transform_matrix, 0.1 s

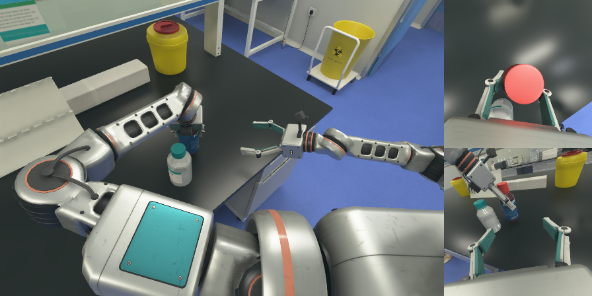R 541 256 159, 34 87 -35, 93 -37 0, 120. L 582 470 121, 43 3 -90, 7 -100 0, 69. Camera -15 385 769, 64 -4 -77, 2 -100 7
right matrix: 0.129 0.930 0.345 0.541 0.325 -0.368 0.871 0.256 0.937 0.000 -0.350 0.159; gripper: 0.120
left matrix: 0.898 0.074 0.433 0.582 0.068 -0.997 0.029 0.470 0.434 0.003 -0.901 0.121; gripper: 0.069

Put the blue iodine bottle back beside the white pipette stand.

left matrix: 0.894 0.109 0.434 0.582 0.096 -0.994 0.052 0.539 0.437 -0.005 -0.899 0.124; gripper: 0.059
